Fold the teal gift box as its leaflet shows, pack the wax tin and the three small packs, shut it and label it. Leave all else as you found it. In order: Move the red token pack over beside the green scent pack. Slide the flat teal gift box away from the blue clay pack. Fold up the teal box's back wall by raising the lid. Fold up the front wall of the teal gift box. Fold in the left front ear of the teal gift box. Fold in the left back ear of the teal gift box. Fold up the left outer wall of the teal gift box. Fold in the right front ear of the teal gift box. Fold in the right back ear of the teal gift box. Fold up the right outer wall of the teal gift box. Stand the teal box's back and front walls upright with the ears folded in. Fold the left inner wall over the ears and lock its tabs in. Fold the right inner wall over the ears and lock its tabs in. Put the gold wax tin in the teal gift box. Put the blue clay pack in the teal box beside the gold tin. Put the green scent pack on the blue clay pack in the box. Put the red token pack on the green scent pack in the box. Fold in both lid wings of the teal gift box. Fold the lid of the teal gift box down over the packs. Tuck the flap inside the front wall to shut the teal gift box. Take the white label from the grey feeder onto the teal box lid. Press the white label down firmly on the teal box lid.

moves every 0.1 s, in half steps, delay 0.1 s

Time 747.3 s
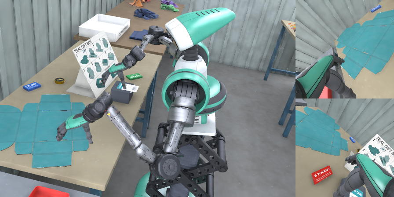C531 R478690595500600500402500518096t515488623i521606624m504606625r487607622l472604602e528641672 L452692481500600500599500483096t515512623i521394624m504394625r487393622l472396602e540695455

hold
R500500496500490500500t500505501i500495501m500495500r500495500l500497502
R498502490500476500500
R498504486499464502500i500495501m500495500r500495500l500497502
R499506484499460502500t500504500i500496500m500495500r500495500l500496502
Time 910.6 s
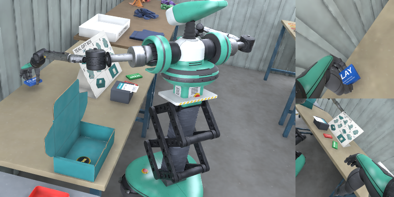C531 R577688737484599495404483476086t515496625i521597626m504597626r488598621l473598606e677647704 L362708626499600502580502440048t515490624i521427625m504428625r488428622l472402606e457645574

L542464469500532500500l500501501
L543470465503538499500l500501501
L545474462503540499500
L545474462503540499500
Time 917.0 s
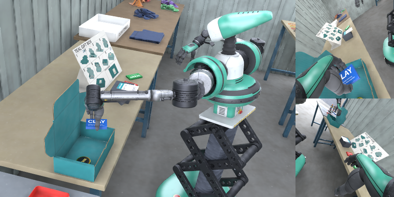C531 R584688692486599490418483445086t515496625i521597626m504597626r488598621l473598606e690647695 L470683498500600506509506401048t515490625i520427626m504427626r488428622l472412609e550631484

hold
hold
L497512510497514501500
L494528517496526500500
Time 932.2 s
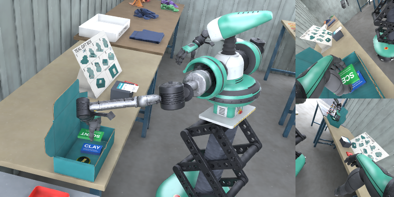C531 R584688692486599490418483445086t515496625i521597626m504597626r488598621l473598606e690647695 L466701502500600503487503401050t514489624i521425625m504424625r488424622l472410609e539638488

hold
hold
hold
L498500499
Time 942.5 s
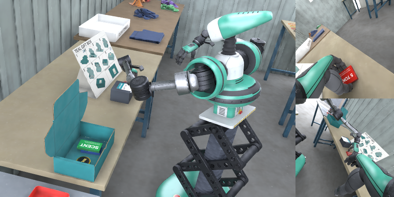C531 R584688692486599490418483445086t515496625i521597626m504597626r488598621l473598606e690648695 L501721663500600501462501408046t516488624i521427625m504427625r487428622l472410609e513672561

L501452503
L499418502
L501400498
L499398488
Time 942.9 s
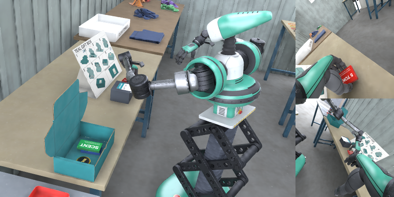C531 R584688692486599490418483445086t515496625i521597626m504597626r488598621l473598606e690648695 L501712663501600502462502408046t516487624i521427626m504427625r487427622l472410609e511670561

L493408477e487462481
L485432453500498500500e487470458
L480454431500496500500e490480438
L473476407500494500500
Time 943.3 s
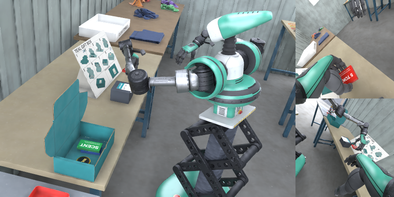C531 R584688692486599490418483445086t515496625i521597626m504597626r488598621l473598606e690647695 L499693657500600502463502407046t516487624i521427626m504427625r487427622l472410609e508662553

L471486395
L469494390499496497500
L468494391499494497500t499486499i500508499r501502499
L466494391498494499500
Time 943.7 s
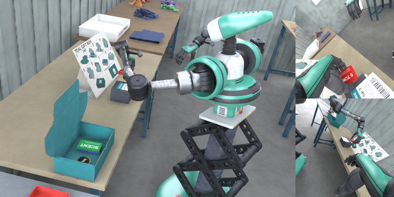C531 R584688692486599490418483445086t515496625i521597626m504597626r488598621l473598606e690647695 L493690636501600502466502406046t516487624i521427626m504427625r487427622l472410609e510661534

L469494390498496499500
L469494390498496499500
L471496389500496500500
L476496389500494500500
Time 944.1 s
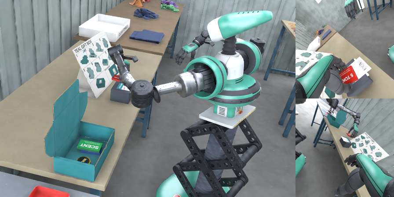C531 R584688692486599490418483445086t515496625i521597626m504597626r488598621l473598606e690647695 L487689613500600502469502405046t515488625i521427626m504427625r488427621l472410609e515656516

L480496389498494499500
L486498387498494499500
L488500386
L490500387501496498500t499485498i500507498r500501500
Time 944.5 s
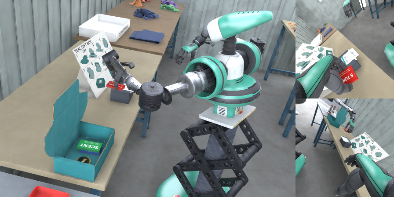C531 R584688692486599490418483445086t515496625i521597626m504597626r488598621l473598606e690647695 L483689590500600502473502404046t515488625i521427626m504427625r488427621l472410609e526646499

L492500387501494498500e559446446
L493500386498494499500e557458454
L491500385498494499500e556462462
L488500386
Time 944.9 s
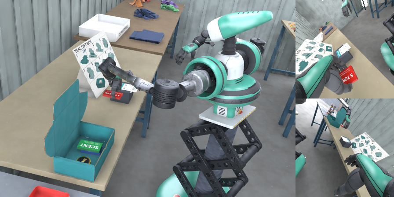C531 R584688692486599490418483445086t515496625i521597626m504597626r488598621l473598606e690647695 L482689567500600503477502403046t514487625i521427625m504427625r488427622l472410609e538636490

L488502386498496499500
L485500388500494500500
L482502389500494500500
L476504389498494499500
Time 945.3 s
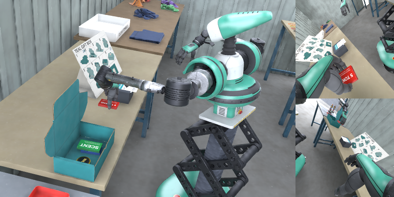C531 R584688692486599490418483445086t515496625i521597626m504597626r488598621l473598606e690648695 L479689547500600503480503402046t514487625i521427625m504427625r488427622l472410609e544631486

L471506389498494499500
L469506390498494499500t501486498i500507499m501505499
L470506392
L469510399498496499500
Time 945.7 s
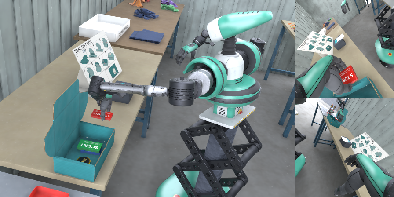C531 R584688692486599490418483445086t515496625i521597626m504597626r488598621l473598606e690648695 L474690524500600503484503401046t515488624i521427625m504427625r488427622l472410609e547631485

L469520407497496501500
L470544433497496501500
L473562460
L484548483
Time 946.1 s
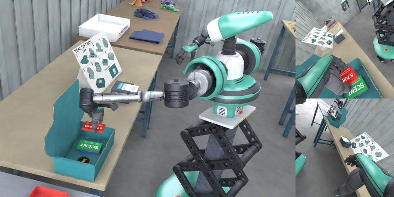C531 R584688692486599490418483445086t515496625i521597626m504597626r488598621l473598606e690647695 L467696504500600502487502401046t515487624i521427625m504427625r488427622l472410609e540636488

L494520495
hold
hold
hold
